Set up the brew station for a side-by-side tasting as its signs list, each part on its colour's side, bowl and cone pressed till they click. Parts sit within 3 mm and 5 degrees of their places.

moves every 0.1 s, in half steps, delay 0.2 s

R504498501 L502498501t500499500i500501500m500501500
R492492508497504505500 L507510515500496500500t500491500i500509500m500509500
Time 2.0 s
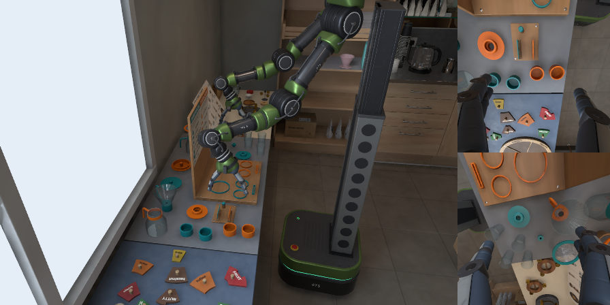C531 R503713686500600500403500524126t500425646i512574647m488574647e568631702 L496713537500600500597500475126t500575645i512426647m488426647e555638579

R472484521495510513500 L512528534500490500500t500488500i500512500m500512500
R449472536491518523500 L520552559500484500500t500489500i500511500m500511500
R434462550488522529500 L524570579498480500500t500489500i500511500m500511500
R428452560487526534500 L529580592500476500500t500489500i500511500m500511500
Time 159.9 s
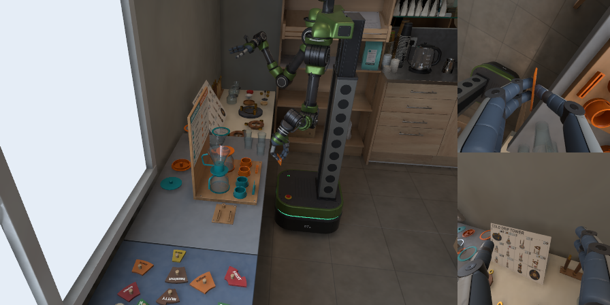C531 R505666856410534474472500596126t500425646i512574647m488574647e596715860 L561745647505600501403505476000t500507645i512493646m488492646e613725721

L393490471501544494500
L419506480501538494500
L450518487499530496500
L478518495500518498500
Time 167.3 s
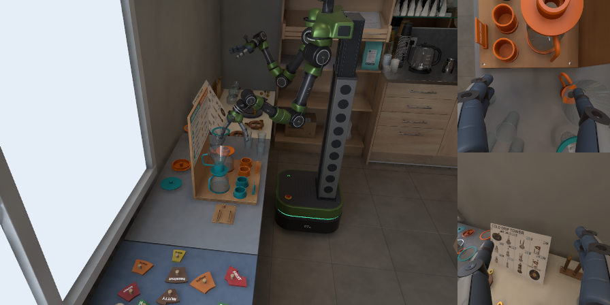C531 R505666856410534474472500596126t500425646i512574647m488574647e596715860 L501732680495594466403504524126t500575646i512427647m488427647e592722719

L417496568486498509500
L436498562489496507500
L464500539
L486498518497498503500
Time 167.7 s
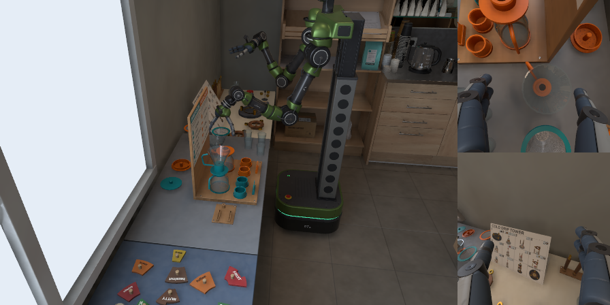C531 R505666856410534474472500596126t500425646i512574647m488574647e596715860 L483730693490588454403501525126t500576646i512426646m488426647e583719723

hold
hold
hold
hold
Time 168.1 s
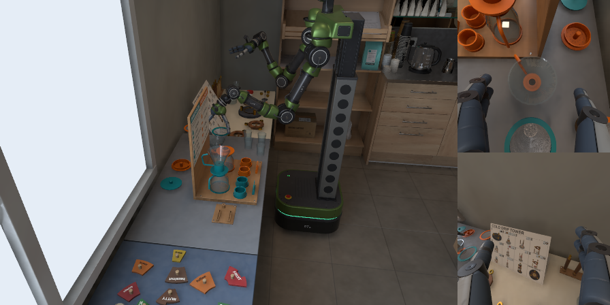C531 R505666856410534474472500596126t500425646i512574647m488574647e596715860 L478730698489587451403501523126t500576646i512426646m488426647e580718725

L500520492t500495500i500505501m500504500
L499542486m500505500
L497558480i500505500
L497558478t500500499i500500499m500499500
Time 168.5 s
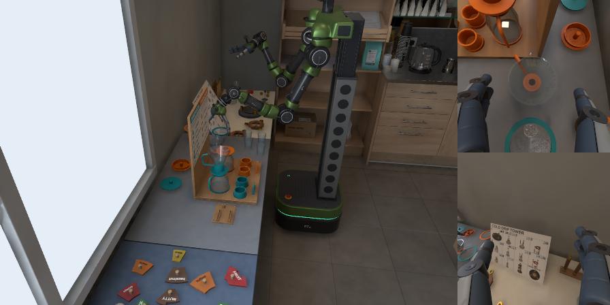C531 R505666856410534474472500596126t500425646i512574647m488574647e596715860 L478731698489587451403500523126t500574646i512427647m488427647e581718725

L497552478500500502500t500491503i500506502m500506502
L498542482t500498500i500501500m500502500
L499524488t500488503i500510502m500509502
L501510496t500476503i500519503m500517503
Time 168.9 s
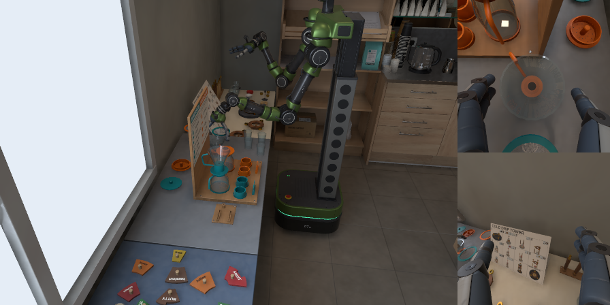C531 R505666856410534474472500596126t500425646i512574647m488574647e596715860 L478741694489587451403500523121t500570646i512431647m488430648e583719724

Lt500504499i500497499m500497499
Lt500510497i500494498
Lt500496500i500506501m500501500
Lt500476501i500519502m500517502
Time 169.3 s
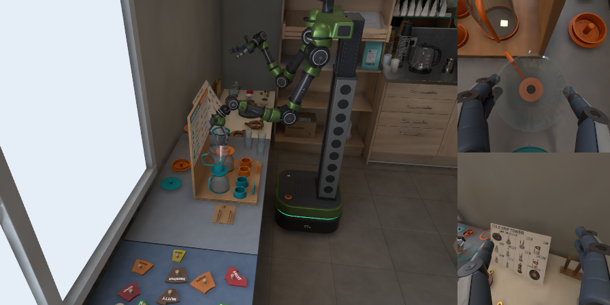C531 R505666856410534474472500596126t500425646i512574647m488574647e596715860 L477745692488587451403500523103t500559649i512438648m488440649e584719724

Lt500463501i500528503m500527503
Li500526502
Lt500469498i500531500m500522500
Lt500470498
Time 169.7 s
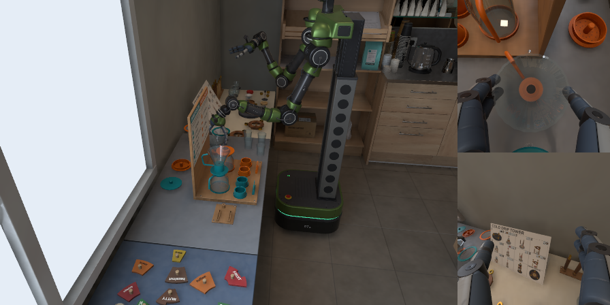C531 R505666856410534474472500596126t500425646i512574647m488574647e596715860 L477745692488587452403500523098t500556648i512439648m488443649e584719724

Lm500520500
Lm500517501
hold
hold
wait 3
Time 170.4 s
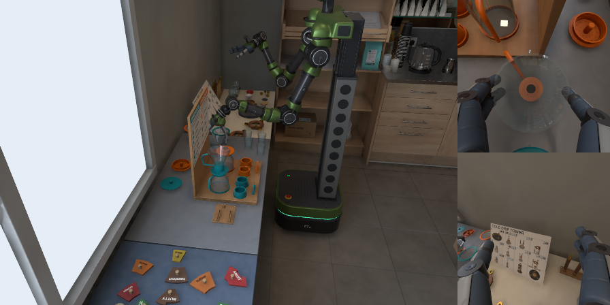C531 R505666856410534474472500596126t500425646i512574647m488574647e596715860 L477745692488587452403500523095t500555647i512440647m488446648e584719724

L508474498
L518450496500498500500
L539424489500496500500
L558414483
L572410473500496500500
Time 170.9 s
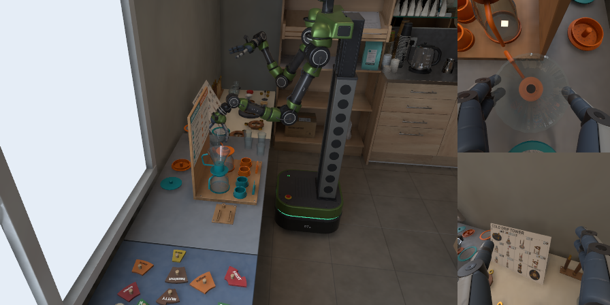C531 R505666856410534474472500596126t500425646i512574647m488574647e596715860 L479740692488587451403500523095t500555647i512440647m488446648e584719724

L574412464
L567414452
L558416439
L540420425
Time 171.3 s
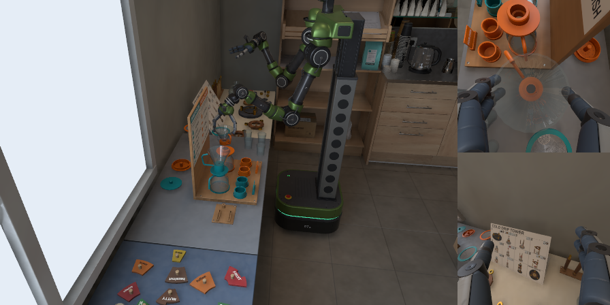C531 R505666856410534474472500596126t500425646i512574647m488574647e596715860 L491724687489587451402499521095t500555647i512440647m488446648e587720723

L521426413
L502438401
L488450394500502498500
L479464390
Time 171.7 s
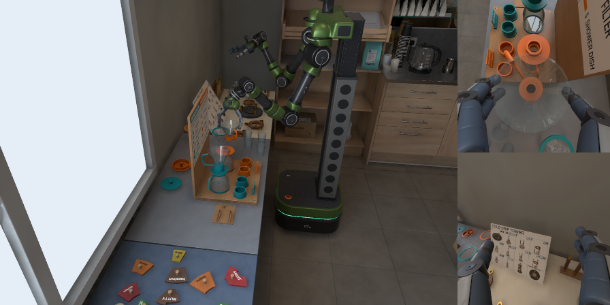C531 R505666856410534474472500596126t500425646i512574647m488574647e596715860 L497710673489587451402499521095t500555647i512440647m488446648e583719718

L475476393500502500500
L479496410500502500500
L487514433
L496516464
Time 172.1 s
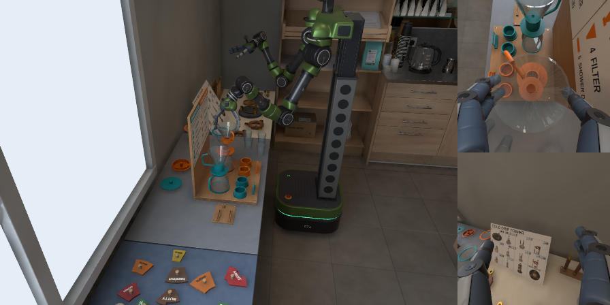C531 R505666855410534474472500596126t500425646i512574647m488574647e596715860 L493704654490587452402500522095t500555647i512440647m488446648e575713707

L501508485
hold
hold
hold
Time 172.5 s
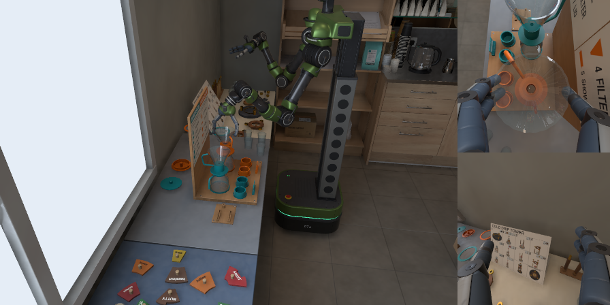C531 R505666855410534474472500596126t500425646i512574647m488574647e596715860 L491707647489587452403500522095t500555647i512440647m488446648e574711703

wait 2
L502504501502500501500
L502512500
L502520500
L502522500502500500500
L502524501
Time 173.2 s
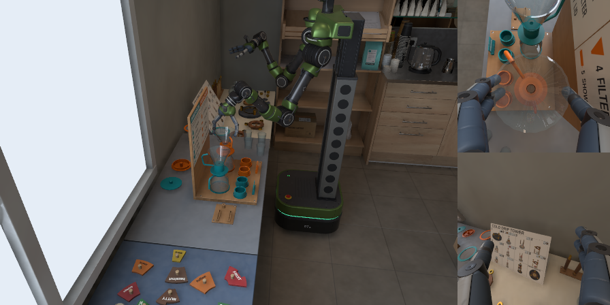C531 R505666855410534474472500596126t500425646i512574647m488574647e596715860 L491708647489587453403500523095t500555647i512440647m488446648e574712703

L502524501
L502516501
hold
hold
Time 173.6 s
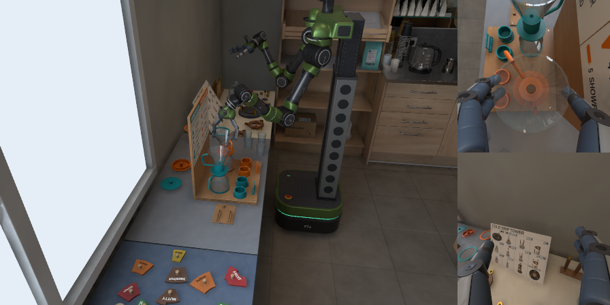C531 R505666855410534474472500596126t500425646i512574647m488574647e596715860 L491712647489588453403500523095t500555647i512440647m488446648e576713704

L502506500t500464497i500534500m500523501
L502512500t500460495i500538499m500526500
L502518501t500459495i500539499m500527500
L502524501
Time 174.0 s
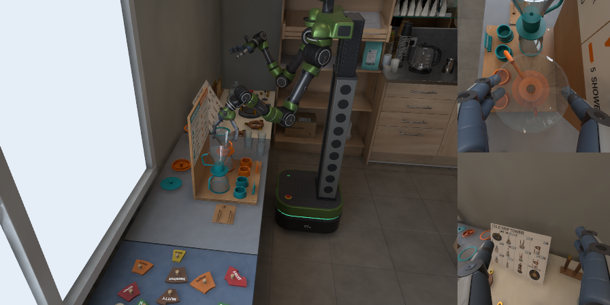C531 R505666856410534474472500596126t500425646i512574647m488574647e596715860 L491713647489588453403499523094t500554647i512440647m488446648e576713704

L502528500i500539499m500527501
L502532500i500536500m500528501
hold
hold
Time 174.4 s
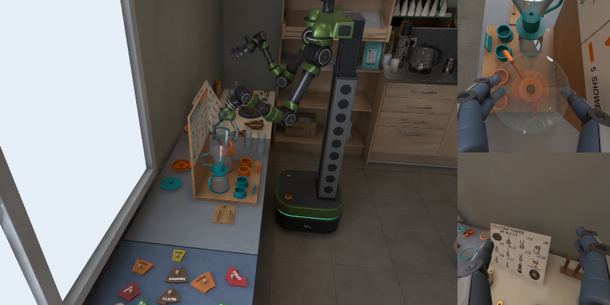C531 R506666856410534474472500596126t500425646i512574647m488574647e596715860 L491714647488587453403499523093t500553646i512440647m488446647e577713705

hold
L504516499
L504504499
L503496497
L503490497
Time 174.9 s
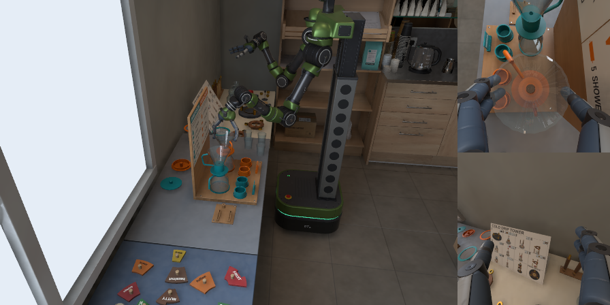C531 R506666856410534474472500596126t500425646i512574647m488574647e596715860 L491714647489587453403500523093t500553646i512440647m488446647e577713705

L504490499
hold
hold
hold
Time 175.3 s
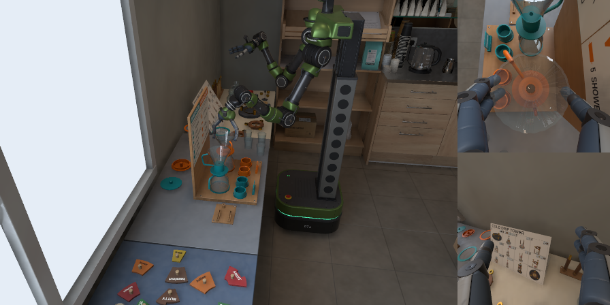C531 R505666855410534474472500596126t500425646i512574647m488574647e596715860 L491713647489588454403500523093t500553646i512440647m488446647e576713704

hold
L502488500
L502478500
L502470501
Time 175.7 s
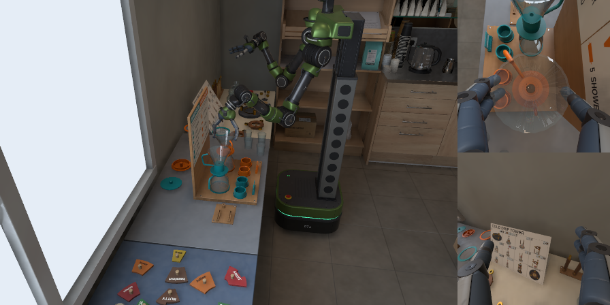C531 R505666856410534474472500596126t500425646i512574647m488574647e596715860 L491713647489588453403500523093t500553646i512440647m488446647e576713704

L502470501
L502480501
hold
L502496501
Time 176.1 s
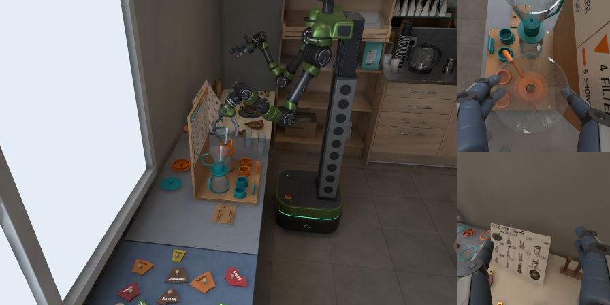C531 R505666855410534474472500596126t500425646i512574647m488574647e596715860 L491708647489588453403500523093t500553646i512440647m488446647e574712703

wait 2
L500504498504500499500
L499510496506500499500
L500518498506500499500
L502522500
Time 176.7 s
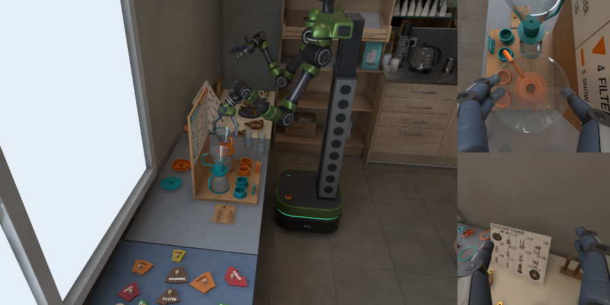C531 R505666855410534474472500596126t500425646i512574647m488574647e596715860 L491708647489588454403500523093t500553646i512440647m488446647e574711703

L502524501
L502522501
L502516501
hold
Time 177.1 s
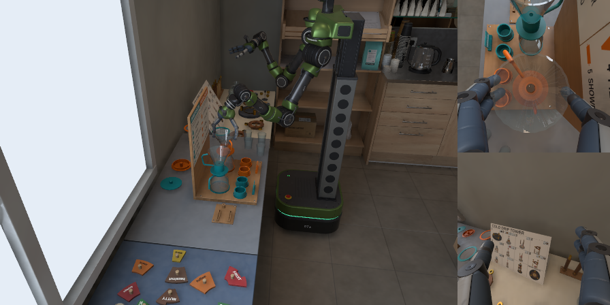C531 R505666855410534474472500596126t500425646i512574647m488574647e596715860 L491712646490589456403500523093t500553646i512440647m488446647e575712703

hold
hold
hold
L501510498
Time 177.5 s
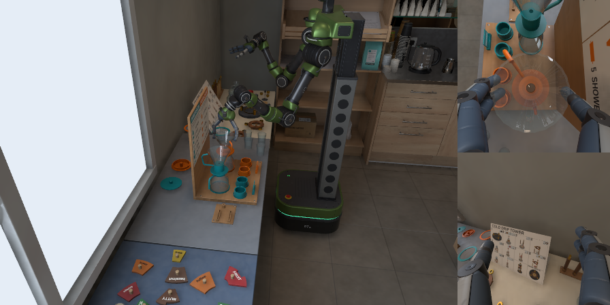C531 R505666856410534474472500596126t500425646i512574647m488574647e596715860 L491714647490589456403500523093t500553646i512440647m488446647e575712703

L501516498
L501522498
L501530498
L501534498
L501540498
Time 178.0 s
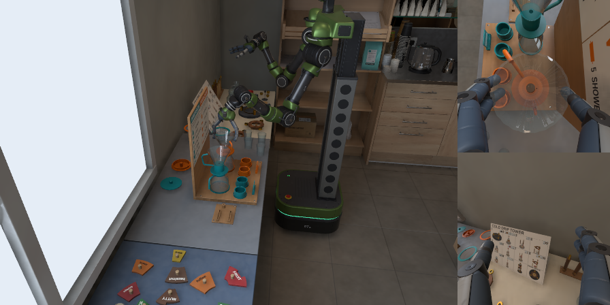C531 R506666856410534474472500596126t500425646i512574647m488574647e596715860 L491714647489589455403499523093t500553646i512440647m488446647e576712703

hold
hold
hold
hold
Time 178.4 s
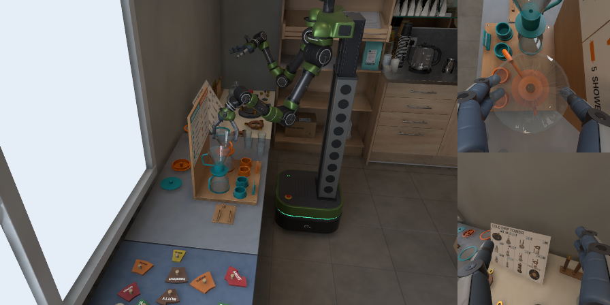C531 R506666856410534473472500596126t500425646i512574647m488574647e596715860 L491714647489589455403499523093t500552646i512440646m488445647e576713704

L503520495
L503504495
L503496495
L503492497
L503490497
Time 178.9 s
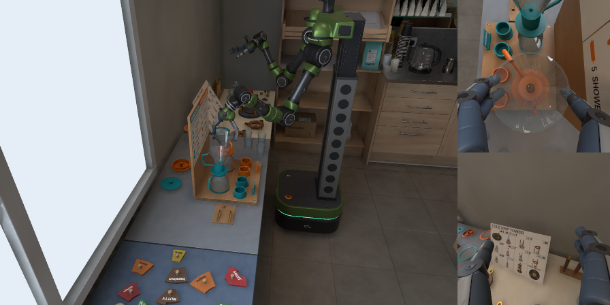C531 R505666856410534474472500596126t500425646i512574647m488574647e596715860 L491714647490589456403500523093t500552646i512440647m488445647e575712703

hold
hold
hold
L502498501
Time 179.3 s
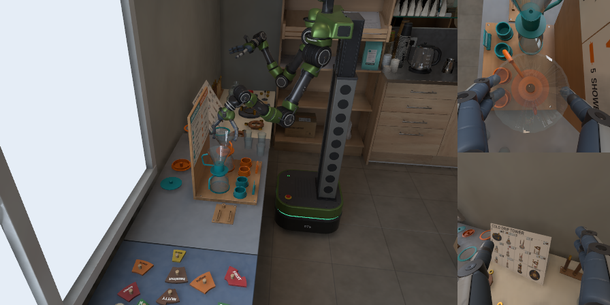C531 R505666855410534474472500596126t500425646i512574647m488574647e596715860 L491713646490589456403500523093t500552646i512440647m488446647e575712703

hold
L502504501
L501506504t500470498i500528501m500522501
L501506504t500490501i500510502m500508502
Lt500501500i500499500m500500501
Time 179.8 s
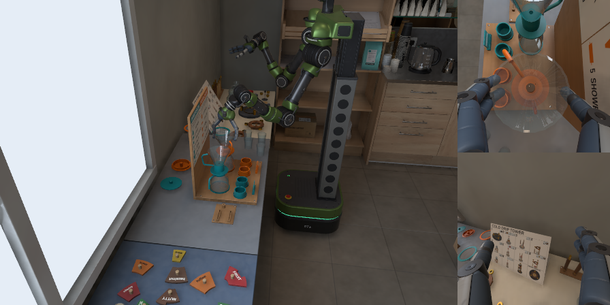C531 R505666855410534474472500596126t500425646i512574647m488574647e596715860 L491713646490589456403500523093t500552646i512440647m488446647e575712703

Lt500502500i500498500m500498500
Lt500502500i500497500m500498500
Lt500502501i500497501m500497501
Lt500515500i500489500m500488500
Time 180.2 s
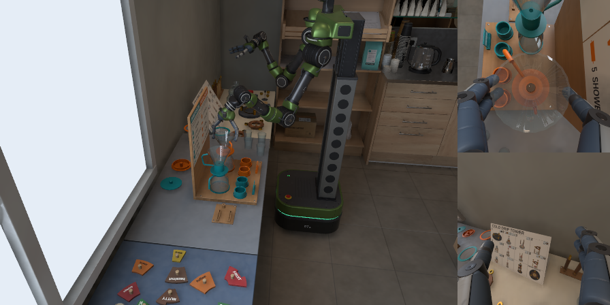C531 R505666855410534474472500596126t500425646i512574647m488574647e596715860 L491714647490589456403500522100t500556646i512437646m488442647e575712703

Lt500520499m500483499
Lt500515499i500494500m500485498
Lt500505499m500496499
Lt500499500i500502500m500503500
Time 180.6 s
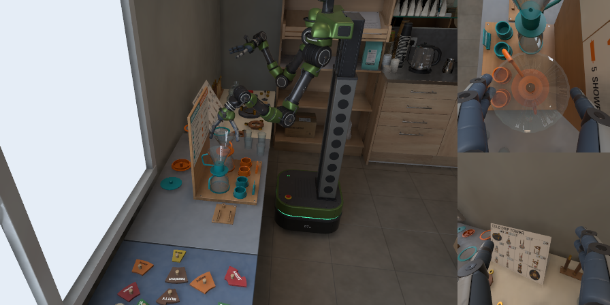C531 R505666855410534474472500596126t500425646i512574647m488574647e596715860 L491714647490589456403500523126t500573646i512426646m488427647e575712703

Li500502500
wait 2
L504476507
L508456519
L514448542502508500500
L521458565504514499500t500501500i500498500m500498500
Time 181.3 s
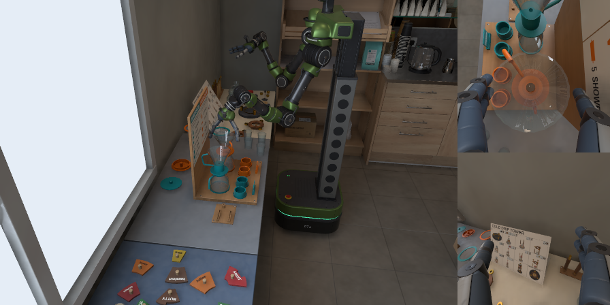C531 R505666855410534474472500596126t500425646i512574647m488574647e596715860 L491713647490589456403500523126t500574645i512428647m488428647e575712703

L521482590508522498500
L515506609509524496500t500501500i500499500m500499500
L498524617511526495500
L482534617511528495500
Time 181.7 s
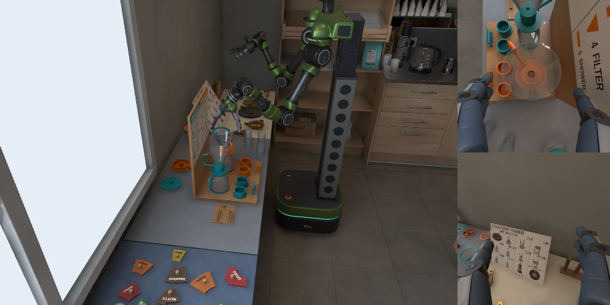C531 R505666855410534474472500596126t500425646i512574647m488574647e596715860 L493706657487590459405500530126t500575645i512426646m488426646e575713705

L462538611513528495500
L444538603515528493500
L427536595516526490500
L417534587516526490500
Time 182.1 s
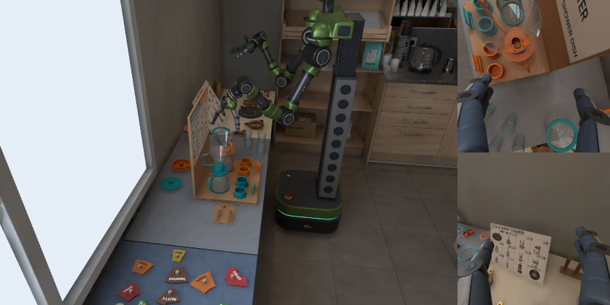C531 R505666856410534474472500596126t500425646i512574647m488574647e596715860 L491712679483593467411500546126t500575645i512426647m488426647e577715712

L410534582516524490500
L407532579516522490500
L405530577516518490500
L405530577516514490500
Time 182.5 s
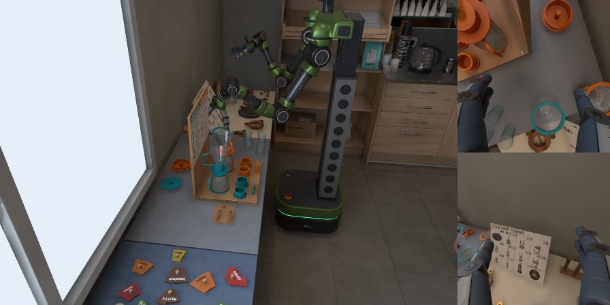C531 R505666856410534474472500596126t500425646i512574647m488574647e596715860 L476718695486597479419501559126t500575645i512426647m488426647e569711715

L405530579514510491500
L408530583514508491500
L414530588514506491500
L420528590512504491500
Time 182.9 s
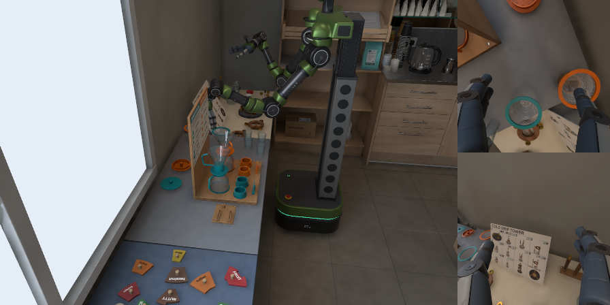C531 R505666856410534474472500596126t500425646i512574647m488574647e596715860 L459725710492599489426501567126t500575645i512426647m488426647e556702717

L433526583510500491500
L448520569509500494500
L471512542
hold
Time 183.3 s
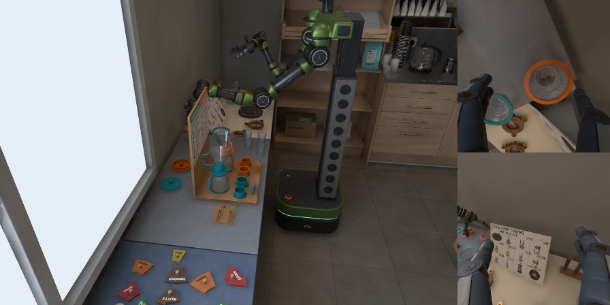C531 R505666856410534474472500596126t500425646i512574647m488574647e596715860 L444730727499600497428501569126t500575645i512426647m488426647e543690722

hold
L502498500
hold
L502502500t500496500i500504500m500504500
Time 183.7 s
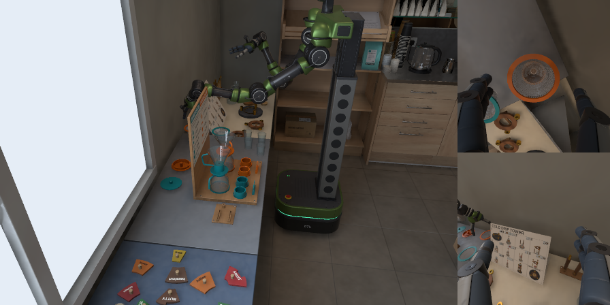C531 R505666856410534474472500596126t500425646i512574647m488574647e596715860 L440732732500600499428501569126t500575645i512426647m488426647e539685724

L502514501502498500500t500497501i500502501m500502501
L505528503t500493503i500505502m500505502
L505540505t500499500i500501500m500501500
L507544504t500496501i500504501m500504501
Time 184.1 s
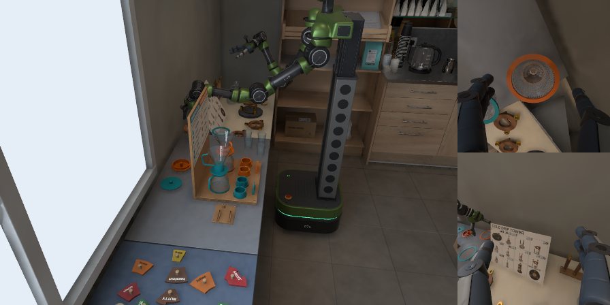C531 R505666856410534474472500596126t500425646i512574647m488574647e596715860 L440733732500600500428500569126t500572646i512429647m488429647e539685724

L505542503t500493501i500506501m500506501
L504534501t500501499i500500499m500500499
L502520500t500501500i500499500m500499500
Lt500505498i500496498m500496498
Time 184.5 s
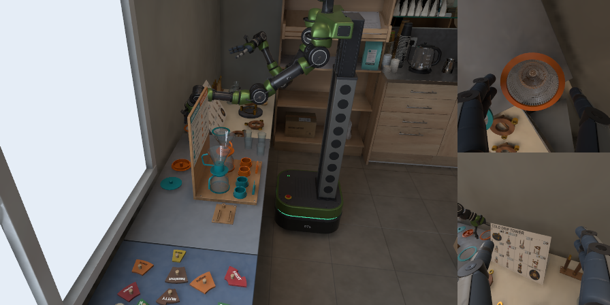C531 R505666856410534474472500596126t500425646i512574647m488574647e596715860 L441741733500600500427500568118t500568647i512432648m488432648e540686724

Lt500498500i500501500m500501500
Lt500500499i500501499m500501499
Lt500497499i500503499m500503499
Lt500498499i500503499m500503499
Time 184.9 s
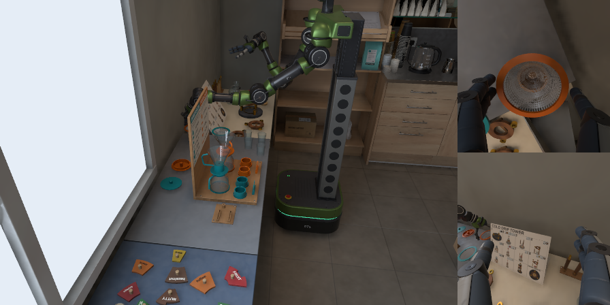C531 R505666856410534474472500596126t500425646i512574647m488574647e596715860 L441744733500600500427500568118t500568647i512433647m488433647e540686724

Lt500497500i500504500m500504500
Lt500496500i500505500m500505500
Lt500498500i500502500m500502500
Lt500494501i500505501m500505501
Lt500490502i500507502m500507502
Lt500488502i500509502m500509502
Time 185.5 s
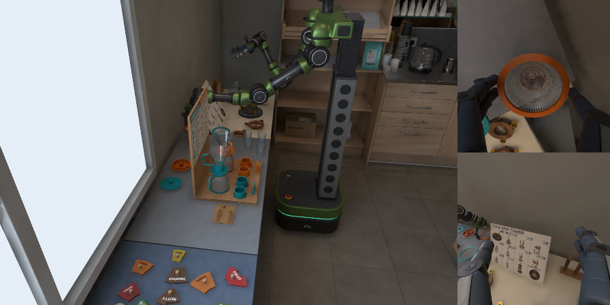C531 R505666856410534474472500596126t500425646i512574647m488574647e596715860 L441744733500600500427500568109t500564646i512438647m488438647e540686724

Lt500488501i500509501m500509501
Lm500509501
hold
Lm500510501
hold
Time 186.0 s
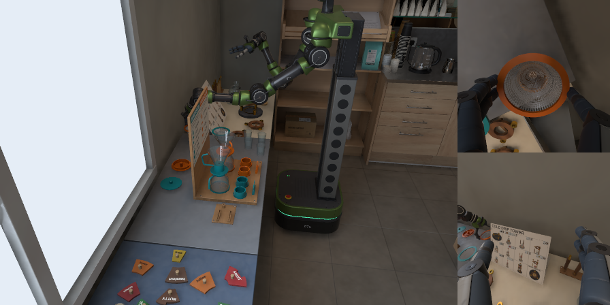C531 R505666856410534474472500596126t500425646i512574647m488574647e596715860 L441744733500600500427500568106t500562646i512439647m488439647e540686724

L504494499
L504474499
L506452499
L518430496500492500500
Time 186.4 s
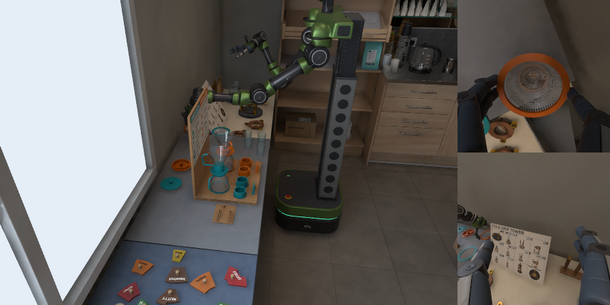C531 R505666856410534474472500596126t500425646i512574647m488574647e596715860 L441743733500600500427500568106t500562646i512439647m488439647e540686724

L537422490500484500500
L567426478500476500500
L593436468500472500500t500490502m500508501
L607442459500468500500
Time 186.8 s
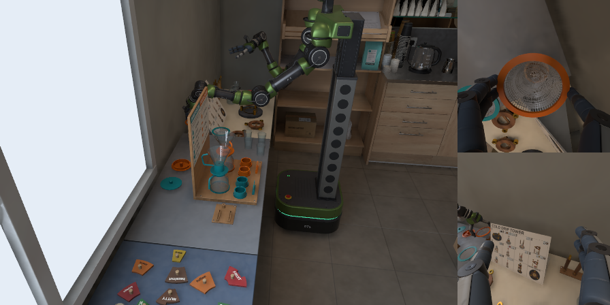C531 R505666856410534474472500596126t500425646i512574647m488574647e596715860 L444731732500600500423500564106t500562646i512439647m488439647e543689724

L612444452500466498500
L608444444500466498500
L603444439501466498500
L594442429500466498500
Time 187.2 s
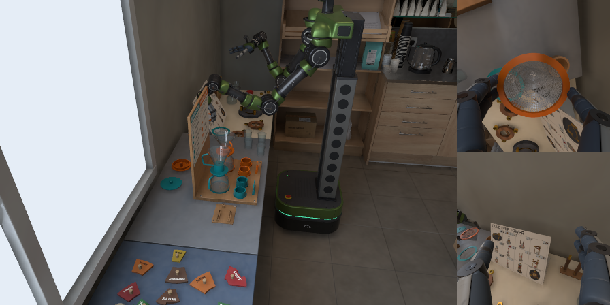C531 R505666856410534474472500596126t500425646i512574647m488574647e596715860 L463721724499600500412499548106t500562646i512439647m488439647e555702723

L587440422500466498500
L579438414500468498500
L569436408500470498500
L559436400500472498500
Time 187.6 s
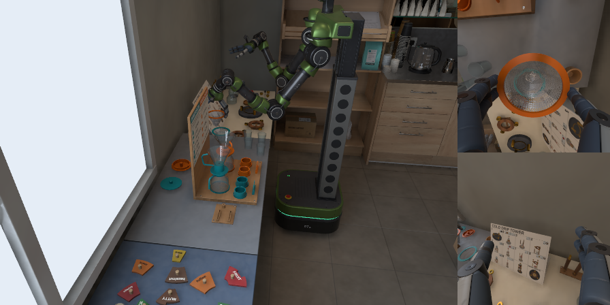C531 R505666856410534474472500596126t500425646i512574647m488574647e596715860 L479710711499600500404499528106t500562646i512439647m488439647e563708719

L549436394500474498500
L540436390500478498500
L534438388500482498500
L524442384500486500500
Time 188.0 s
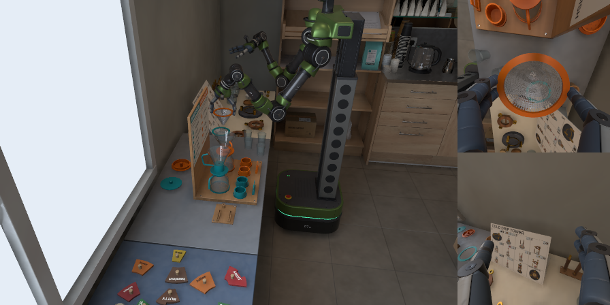C531 R505666856410534474472500596126t500425646i512574647m488574647e596715860 L489699693499600500401499511106t500562646i512439647m488439647e563707711

L518446381500488500500
L511452380
L505458378
L498472375498502500500
